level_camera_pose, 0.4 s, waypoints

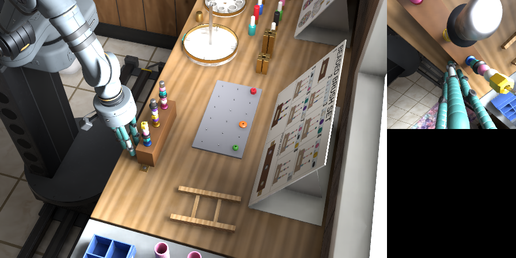R -201 1081 801, 11 99 -2, 95 -12 -28, 27. Base. Camera 1122, -2 78 62, 100 2 0
R450770450511599498595488472027 B500500500

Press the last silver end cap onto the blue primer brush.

R451776450
